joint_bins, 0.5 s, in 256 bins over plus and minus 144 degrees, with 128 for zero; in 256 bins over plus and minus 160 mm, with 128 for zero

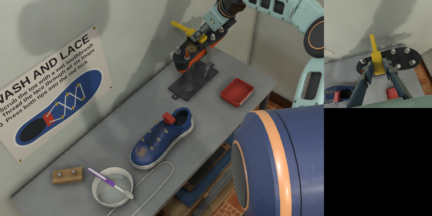R joints 70 54 54 77 -25 40 147, 637 -359 260, 55 8 -83, 13 -99 0, 33. Torso joints 392. Base. Camera -73 336 1132, 50 -35 -79, -65 -76 -7

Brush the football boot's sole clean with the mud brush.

128 128 128 128 128 127 128 0 128 128 128 128
